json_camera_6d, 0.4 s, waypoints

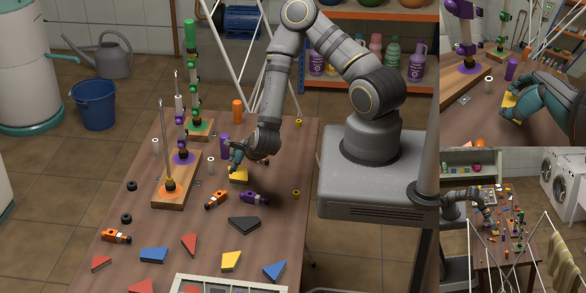R 36 50 1667, -44 69 58, 16 -57 80, 37, tips 12 14 104, 20 64 105, 6 64 105. Base. Camera 1069, -4 -81 -58
{"arm": {"position": [0.036, 0.050, 1.667], "rotation": [-0.886, -0.442, -0.143, 0.156, -0.573, 0.805], "gripper": 0.037, "thumb": [0.012, 0.014, 0.104], "index": [0.020, 0.064, 0.105], "middle": [0.006, 0.064, 0.105]}, "base": [0.000, 0.000, 0.000]}

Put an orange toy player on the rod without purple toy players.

{"arm": {"position": [0.114, 0.010, 1.728], "rotation": [-0.666, -0.738, 0.105, 0.621, -0.471, 0.627], "gripper": 0.035, "thumb": [0.013, 0.015, 0.104], "index": [0.020, 0.064, 0.105], "middle": [0.005, 0.064, 0.105]}, "base": [0.000, 0.000, 0.000]}
